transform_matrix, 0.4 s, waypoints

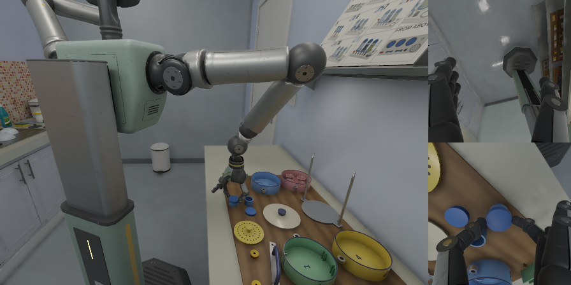R 179 -403 869, 1 1 -100, 31 95 1, 39, tips 0 -30 145, 23 90 139, 0 27 147, -23 83 142. L 429 361 1303, 0 0 -100, 0 -100 0, 126, tips 0 76 145, 23 -74 147, 0 -74 147, -23 -74 147. Base. Camera -500 -547 1367, 88 31 -35, 34 -94 2
right matrix: -0.951 0.309 0.014 0.179 0.309 0.951 0.011 -0.403 -0.010 0.014 -1.000 0.869; gripper: 0.039; thumb: 0.000 -0.030 0.145; index: 0.023 0.090 0.139; middle: 0.000 0.027 0.147; ring: -0.023 0.083 0.142
left matrix: 1.000 0.000 -0.002 0.429 0.000 -1.000 0.000 0.361 -0.002 0.000 -1.000 1.303; gripper: 0.126; thumb: 0.000 0.076 0.145; index: 0.023 -0.074 0.147; middle: 0.000 -0.074 0.147; ring: -0.023 -0.074 0.147
base: 0.000 0.000 0.000

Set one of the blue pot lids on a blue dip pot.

right matrix: -0.951 0.309 0.014 0.179 0.309 0.951 0.011 -0.403 -0.010 0.014 -1.000 0.871; gripper: 0.044; thumb: 0.000 -0.033 0.145; index: 0.023 0.091 0.139; middle: 0.000 0.029 0.147
left matrix: 1.000 0.000 -0.001 0.429 0.000 -1.000 -0.001 0.361 -0.001 0.001 -1.000 1.303
